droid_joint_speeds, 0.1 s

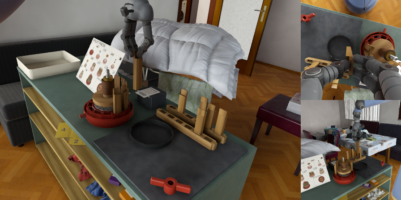R joints 132 17 -115 103 -69 37 72, 703 18 370, -1 2 -100, -21 98 2, 2, tips 0 -13 176, 15 12 178, -15 11 178. Torso joints 602. Base. Camera 229 -636 600, 57 68 -47, 78 -62 6

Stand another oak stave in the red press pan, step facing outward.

[-0.08, -0.17, 0.31, 0.14, -0.03, -0.08, 1.11, 1.00, 0.000, 0.000, 0.000, 0.000, 0.000, 0.000, 0.000, 0.000, 0.000, 0.009, 0.000, 0.000, 0.00]
